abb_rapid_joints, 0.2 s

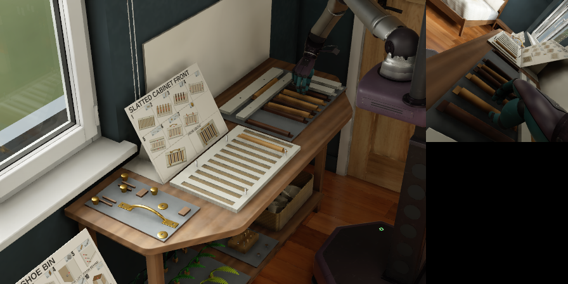R joints 32 78 -5 62 -141 -71 31, 508 -205 50, 0 4 -100, -1 100 4, 22, tips 15 28 125, 24 65 125, 6 65 125, -10 40 66, -22 39 60. Torso joints 797. Base. Camera -543 1997 1382, 47 -69 -55, -83 -56 -1
MoveAbsJ [32.3,78.4,-5.4,62.1,-140.8,-70.8,31.4], vmax, fine, tool0;
g_MoveTo 22.4;
Set_thumb [15.3,28.1,124.6];
Set_index [23.7,65.5,125.2];
Set_middle [6.4,65.4,124.9];
Set_ring [-10.1,39.9,66.0];
Set_little [-21.7,38.6,59.8];
Set_torso [796.6];
Set_base [0.0,0.0,0.0];

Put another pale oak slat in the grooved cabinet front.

MoveAbsJ [32.2,78.8,-5.5,61.8,-140.7,-70.3,31.3], vmax, fine, tool0;
g_MoveTo 22.1;
Set_index [24.0,65.0,125.1];
Set_middle [6.4,64.9,124.8];
Set_little [-21.4,38.7,59.4];
